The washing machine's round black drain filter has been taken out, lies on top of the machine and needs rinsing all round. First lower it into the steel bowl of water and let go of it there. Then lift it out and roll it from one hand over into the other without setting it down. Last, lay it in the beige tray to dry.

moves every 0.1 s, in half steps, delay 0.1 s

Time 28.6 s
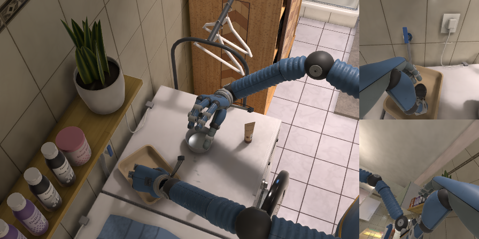C555 R494851473456520413477403490152t527486697i542664700m511664700r482565607e610808518 L442916467510587548598500479089t527482698i542367700m511367700r481435606e535797360

L565402464t500511500i500490500m500490500
L569412460t500505500i500495500m500495500
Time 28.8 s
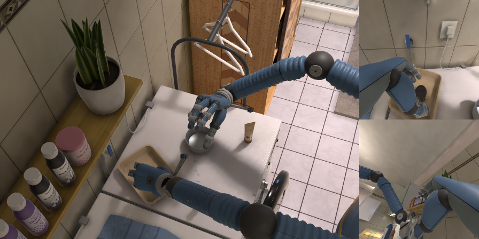C555 R494851473456520412477403490152t527486697i542664700m511664700r482565607e610809518 L445909465510587549598501479101t526489698i542361700m511361700r481435606e537791359

L567426462t500513500i500487500m500487500
L559444469t500505500i499496500m500496500
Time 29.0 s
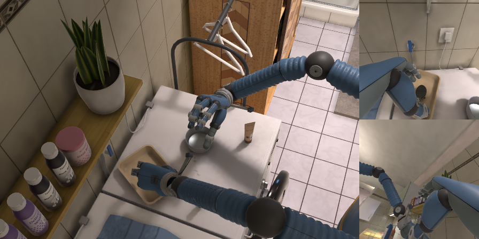C555 R495851473456520412477403489152t527486697i542664700m511664700r482565607e610809518 L450901461509587549598502480111t526493698i542357700m511357700r481435606e541780358

L548462476t500511500i499489500m500489500
L535476485t500514500i500485500m500485500
